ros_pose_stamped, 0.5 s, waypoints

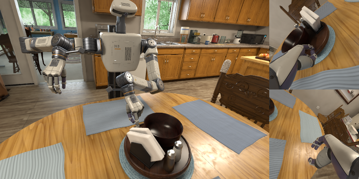R 432 -377 217, 0 0 -100, 94 -35 0, 37, tips 15 21 124, 24 73 125, 7 73 125, -10 40 66, -22 39 59. L 555 -48 54, 2 0 -100, -95 -32 -2, 0, tips 33 -78 94, 30 -112 120, 5 -40 64, -10 -37 59, -22 -38 55. Base. Camera 1091 -235 512, -85 30 -43, 31 95 5
right_pose: {position: {x: 0.4324, y: -0.3767, z: 0.2168}, orientation: {x: 0.823, y: 0.568, z: 0.001, w: 0.002}}
right_gripper: {position: 0.0368}
right_thumb: {thumb_x: 0.0146, thumb_y: 0.0212, thumb_z: 0.1241}
right_index: {index_x: 0.0238, index_y: 0.0731, index_z: 0.1254}
right_middle: {middle_x: 0.0066, middle_y: 0.0728, middle_z: 0.1249}
right_ring: {ring_x: -0.0101, ring_y: 0.0402, ring_z: 0.0661}
right_little: {little_x: -0.0217, little_y: 0.0394, little_z: 0.0593}
left_pose: {position: {x: 0.5547, y: -0.0483, z: 0.0540}, orientation: {x: -0.812, y: 0.584, z: -0.010, w: 0.007}}
left_gripper: {position: 0.0000}
left_thumb: {thumb_x: 0.0327, thumb_y: -0.0779, thumb_z: 0.0944}
left_index: {index_x: 0.0298, index_y: -0.1121, index_z: 0.1204}
left_middle: {middle_x: 0.0055, middle_y: -0.0405, middle_z: 0.0639}
left_ring: {ring_x: -0.0101, ring_y: -0.0374, ring_z: 0.0588}
left_little: {little_x: -0.0222, little_y: -0.0375, little_z: 0.0548}
base: {forward: 0.0000, left: 0.0000, turn_left: 0.000}

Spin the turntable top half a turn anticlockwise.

right_pose: {position: {x: 0.4336, y: -0.3767, z: 0.2163}, orientation: {x: 0.823, y: 0.568, z: 0.001, w: 0.001}}
right_gripper: {position: 0.0370}
right_thumb: {thumb_x: 0.0148, thumb_y: 0.0211, thumb_z: 0.1241}
right_index: {index_x: 0.0238, index_y: 0.0726, index_z: 0.1253}
right_middle: {middle_x: 0.0066, middle_y: 0.0721, middle_z: 0.1249}
right_ring: {ring_x: -0.0101, ring_y: 0.0394, ring_z: 0.0656}
right_little: {little_x: -0.0215, little_y: 0.0394, little_z: 0.0593}
left_pose: {position: {x: 0.5927, y: -0.1071, z: 0.0486}, orientation: {x: -0.869, y: 0.495, z: 0.000, w: -0.001}}
left_thumb: {thumb_x: 0.0326, thumb_y: -0.0779, thumb_z: 0.0948}
left_index: {index_x: 0.0278, index_y: -0.1030, index_z: 0.1240}
left_middle: {middle_x: 0.0055, middle_y: -0.0403, middle_z: 0.0640}
left_ring: {ring_x: -0.0101, ring_y: -0.0375, ring_z: 0.0587}
left_little: {little_x: -0.0221, little_y: -0.0375, little_z: 0.0547}
base: {forward: 0.0000, left: 0.0002, turn_left: 0.000}
